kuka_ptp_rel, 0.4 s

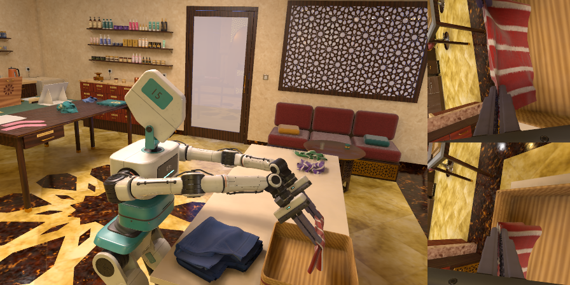R joints 104 0 -115 39 -105 59 -35, 797 -123 202, 73 -21 -65, -67 1 -74, 4. L joints 89 9 -73 45 63 -53 -60, 799 51 202, 72 -26 -65, -67 2 -75, 4. Torso joints 290. Base. Camera 707 -1161 857, -28 91 -30, 95 31 5

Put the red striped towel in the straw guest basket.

R: PTP_REL {A1 -6.30, A2 -2.95, A3 -1.77, A4 -6.88, A5 -2.87, A6 -5.71, A7 1.20}
R: GRIP(2.4)
L: PTP_REL {A1 -4.48, A2 -2.46, A3 -0.47, A4 -5.47, A5 -2.72, A6 7.67, A7 -1.44}
L: GRIP(0.0)
